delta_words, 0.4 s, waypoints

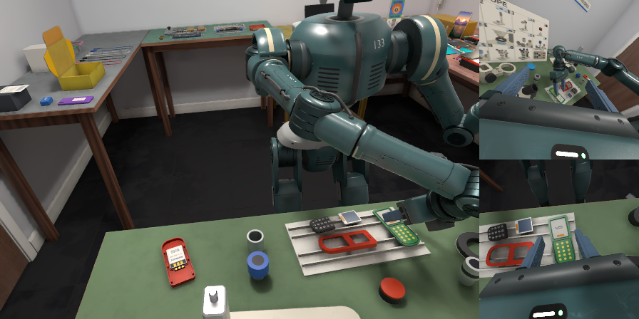R 339 504 475, -14 80 58, 97 -1 24, 60. L 555 275 563, -65 19 -74, -76 -25 60, 110. Base. Camera 567, -3 58 82, 100 5 0

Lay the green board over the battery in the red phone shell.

R left 1 down 31 away 5 ccw 1 L right 0 B500500500
